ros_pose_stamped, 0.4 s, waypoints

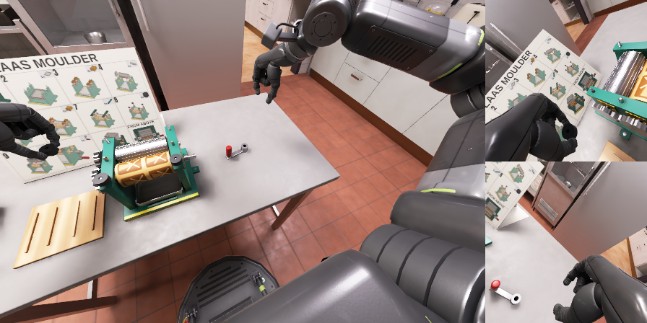R 504 -275 1011, -1 0 -100, 99 16 -1, 21, tips 15 22 124, 15 72 125, 6 44 74, -10 40 66, -21 39 59. L 519 247 973, -1 0 -100, -88 48 0, 11, tips 15 -30 124, 15 -66 125, 7 -45 63, -10 -43 56, -22 -42 51. Base. Camera 141 -33 1264, 53 -29 -80, -40 -91 6
right_pose: {position: {x: 0.5039, y: -0.2754, z: 1.0112}, orientation: {x: -0.647, y: -0.762, z: 0.002, w: 0.002}}
right_gripper: {position: 0.0206}
right_thumb: {thumb_x: 0.0147, thumb_y: 0.0220, thumb_z: 0.1242}
right_index: {index_x: 0.0152, index_y: 0.0715, index_z: 0.1253}
right_middle: {middle_x: 0.0062, middle_y: 0.0435, middle_z: 0.0740}
right_ring: {ring_x: -0.0102, ring_y: 0.0400, ring_z: 0.0657}
right_little: {little_x: -0.0212, little_y: 0.0394, little_z: 0.0592}
left_pose: {position: {x: 0.5191, y: 0.2471, z: 0.9730}, orientation: {x: 0.509, y: -0.861, z: -0.001, w: 0.003}}
left_gripper: {position: 0.0106}
left_thumb: {thumb_x: 0.0153, thumb_y: -0.0295, thumb_z: 0.1243}
left_index: {index_x: 0.0150, index_y: -0.0655, index_z: 0.1252}
left_middle: {middle_x: 0.0066, middle_y: -0.0447, middle_z: 0.0625}
left_ring: {ring_x: -0.0100, ring_y: -0.0431, ring_z: 0.0558}
left_little: {little_x: -0.0220, little_y: -0.0420, little_z: 0.0505}
base: {forward: 0.0000, left: 0.0000, turn_left: 0.000}

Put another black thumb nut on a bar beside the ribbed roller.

right_pose: {position: {x: 0.5039, y: -0.2759, z: 1.0110}, orientation: {x: -0.647, y: -0.762, z: 0.002, w: 0.002}}
right_gripper: {position: 0.0205}
right_thumb: {thumb_x: 0.0147, thumb_y: 0.0215, thumb_z: 0.1248}
right_index: {index_x: 0.0151, index_y: 0.0712, index_z: 0.1253}
right_middle: {middle_x: 0.0061, middle_y: 0.0436, middle_z: 0.0742}
right_ring: {ring_x: -0.0104, ring_y: 0.0401, ring_z: 0.0659}
right_little: {little_x: -0.0208, little_y: 0.0393, little_z: 0.0591}
left_pose: {position: {x: 0.5345, y: 0.1525, z: 0.9922}, orientation: {x: 0.495, y: -0.869, z: 0.000, w: -0.001}}
left_gripper: {position: 0.0000}
left_thumb: {thumb_x: 0.0163, thumb_y: -0.0430, thumb_z: 0.1205}
left_index: {index_x: 0.0173, index_y: -0.0526, index_z: 0.1221}
left_middle: {middle_x: 0.0066, middle_y: -0.0447, middle_z: 0.0624}
left_ring: {ring_x: -0.0101, ring_y: -0.0434, ring_z: 0.0557}
left_little: {little_x: -0.0216, little_y: -0.0420, little_z: 0.0505}
